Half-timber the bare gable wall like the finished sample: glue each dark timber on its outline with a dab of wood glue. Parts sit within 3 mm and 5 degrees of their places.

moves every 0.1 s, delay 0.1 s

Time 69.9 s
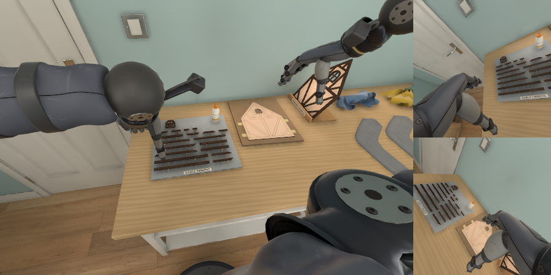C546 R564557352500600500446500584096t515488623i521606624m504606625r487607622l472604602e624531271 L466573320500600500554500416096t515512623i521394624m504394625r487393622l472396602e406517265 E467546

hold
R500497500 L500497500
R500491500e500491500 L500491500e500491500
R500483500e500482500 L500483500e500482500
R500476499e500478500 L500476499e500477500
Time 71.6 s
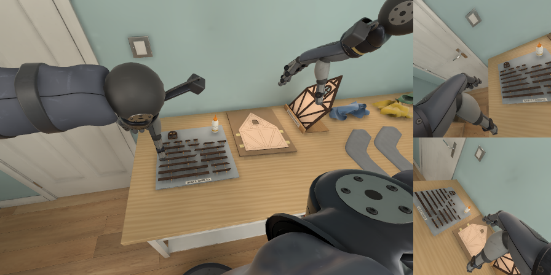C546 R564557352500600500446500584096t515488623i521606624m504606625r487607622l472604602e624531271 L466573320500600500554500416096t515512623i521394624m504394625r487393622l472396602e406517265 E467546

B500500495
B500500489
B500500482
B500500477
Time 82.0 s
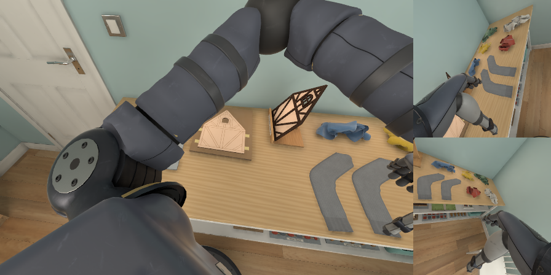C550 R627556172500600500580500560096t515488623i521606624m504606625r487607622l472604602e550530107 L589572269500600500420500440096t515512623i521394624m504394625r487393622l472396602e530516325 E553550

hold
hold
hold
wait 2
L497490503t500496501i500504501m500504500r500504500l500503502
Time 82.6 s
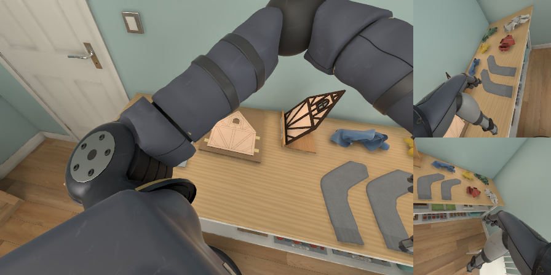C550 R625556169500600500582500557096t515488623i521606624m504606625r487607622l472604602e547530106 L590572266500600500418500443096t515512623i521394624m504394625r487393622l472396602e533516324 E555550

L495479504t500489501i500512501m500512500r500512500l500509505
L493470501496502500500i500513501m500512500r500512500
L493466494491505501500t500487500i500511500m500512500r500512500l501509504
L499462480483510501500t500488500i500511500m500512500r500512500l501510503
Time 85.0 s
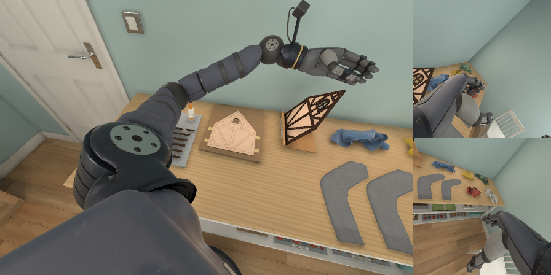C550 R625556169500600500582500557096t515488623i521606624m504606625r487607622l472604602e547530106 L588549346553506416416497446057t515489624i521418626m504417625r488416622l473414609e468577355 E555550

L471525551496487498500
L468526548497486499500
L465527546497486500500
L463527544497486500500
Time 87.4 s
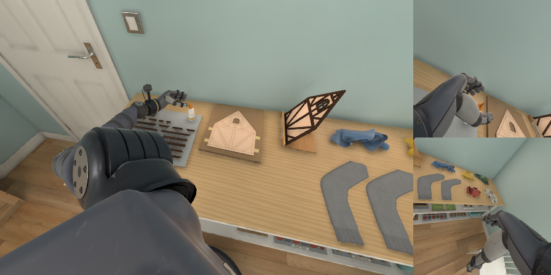C550 R625556169500600500582500557096t515488623i521606624m504606625r487607622l472604602e547530106 L468626414593533518519499402057t515489624i521418626m504417625r488416622l473414609e411596306 E555550

L499521505
L504512504
hold
L500500500
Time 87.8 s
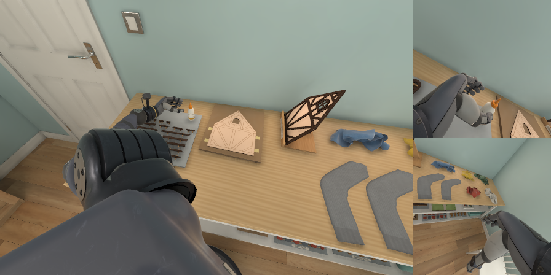C550 R625556169500600500582500557096t515488623i521606624m504606625r487607622l472604602e547530105 L467632415592534519520500402057t515489624i521418626m504417625r488416622l473414609e414600306 E555550

hold
L502501500
L507506501
L513511502501500500500
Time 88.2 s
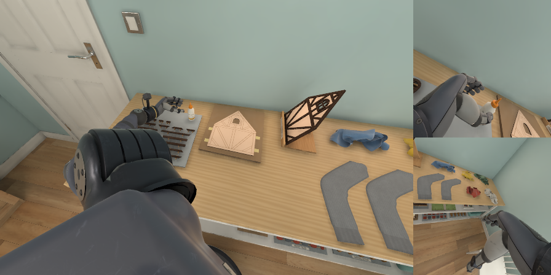C550 R625556169500600500582500557096t515488623i521606624m504606625r487607622l472604602e547530106 L469633416592534519520500402057t515489624i521418626m504417625r488416622l473414609e416600307 E555550

L517514502
L518515503
L516514503
L513512503
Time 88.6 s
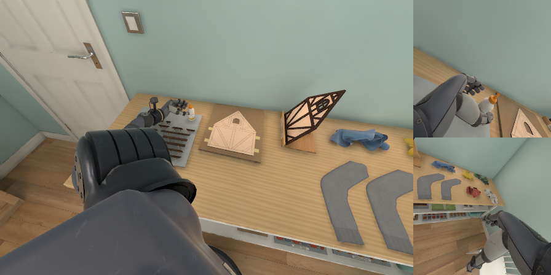C550 R625556169500600500582500557096t515488623i521606624m504606625r487607622l472604602e547530106 L475639417592534519520501402057t515489624i521418626m504417625r488416622l473414609e422605308 E555550

L509509502
L506506501
hold
L501501500
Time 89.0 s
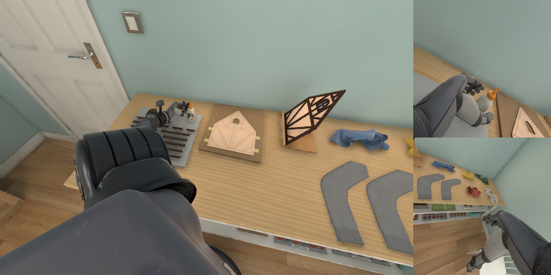C550 R625556169500600500582500557096t515488623i521606624m504606625r487607622l472604602e547530106 L479642417592534519520500402057t515489624i521418626m504417625r488416622l473414609e425607309 E555550

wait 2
Lt500496500i500504500m500504500r500504500l500504500
Lt500495500m500505500r500505500l500505500
Lt500495500i500505500m500505500r500505500
Lt500496500i500505500m500505500r500505500l500504500
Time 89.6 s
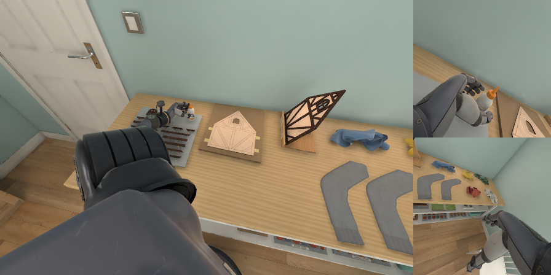C550 R625556169500600500582500557096t515488623i521606624m504606625r487607622l472604602e547530106 L479642418592534519520500402049t515485624i521421626m504421625r488421622l473419609e425607309 E555550

Lt500496500i500506500m500505500r500505500l500504500
Lt500496500i500506500m500505500r500505500l500504500
Lt500496500i500506500m500505500r500505500l500504500
Lt500496500i500507500m500505500r500505500l500504500
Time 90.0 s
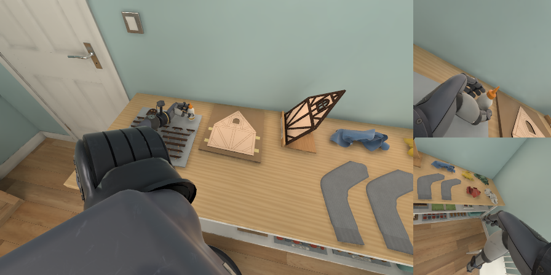C550 R625556169500600500582500557096t515488623i521606624m504606625r487607622l472604602e547530106 L479642418592534519520501402038t515481624i521429626m504427625r488427622l472424609e425607309 E555550

Lt500496500i500507500m500505500r500505500l500505500
Lt500495500i500507500m500505500r500505500l500505500
Lt500499500i500502500m500505500r500505500l500505500
Li500501499m500506500r500505500l500505500
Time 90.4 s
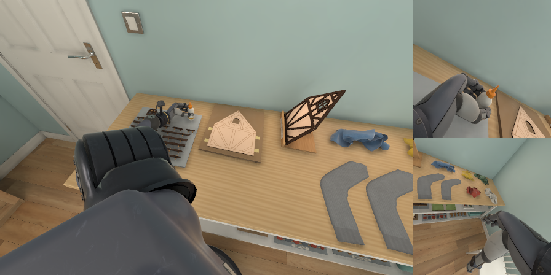C550 R625556169500600500582500557096t515488623i521606624m504606625r487607622l472604602e547530106 L479642418592534519520501402030t515478625i521434626m504432626r488432622l472429609e425607309 E555550

Lt500494499i500505499m500501499r500507500l500508500
Lt500489498i500506499l500507500
Lr500501500
Lm500501499r500502499l500502500
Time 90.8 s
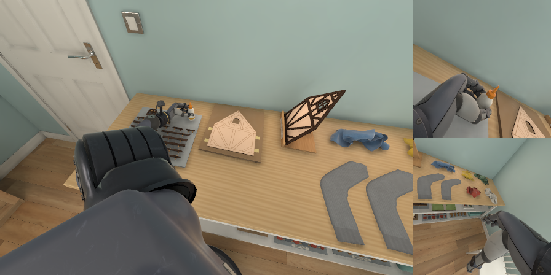C550 R625556169500600500582500557096t515488623i521606624m504606625r487607622l472604602e547530106 L479642418592534519520501402029t515479625i521436626m504433625r487437622l472438609e425607309 E555550

Li500506498r500503499
Lr500503499
Lm500501500
L500498500
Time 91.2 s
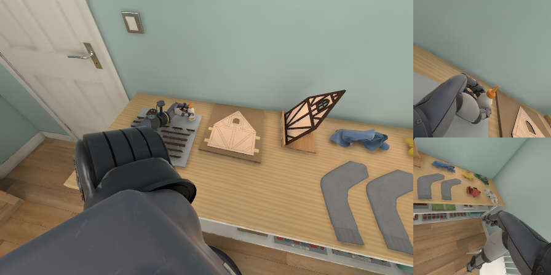C550 R625556169500600500582500557096t515488623i521606624m504606625r487607622l472604602e547530106 L479642418592534519520501402029t515478625i521436626m504434625r487437622l472439609e425607309 E555550

L500489499
L502479497501501501500
L506474492508506505500
L511474488516511510500e495499494
